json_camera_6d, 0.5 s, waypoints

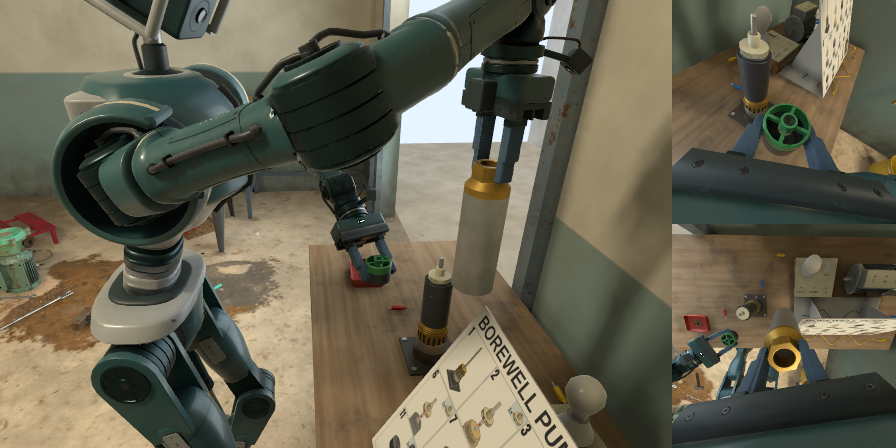R 206 -75 576, -1 90 43, 31 41 -85, 40. L 86 96 883, 37 84 -39, -88 19 -43, 52. Base. Camera 633, 1 -90 -44
{"right": {"position": [0.206, -0.075, 0.576], "rotation": [0.950, -0.127, 0.285, 0.312, 0.415, -0.855], "gripper": 0.040}, "left": {"position": [0.086, 0.096, 0.883], "rotation": [0.282, -0.506, -0.815, -0.884, 0.193, -0.426], "gripper": 0.052}, "base": [0.000, 0.000, 0.000]}

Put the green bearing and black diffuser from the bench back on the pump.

{"right": {"position": [0.206, -0.078, 0.575], "rotation": [0.950, -0.128, 0.285, 0.312, 0.414, -0.855], "gripper": 0.000}, "left": {"position": [0.144, 0.020, 0.854], "rotation": [0.326, -0.518, -0.791, -0.837, 0.230, -0.496], "gripper": 0.043}, "base": [0.000, 0.000, -0.001]}
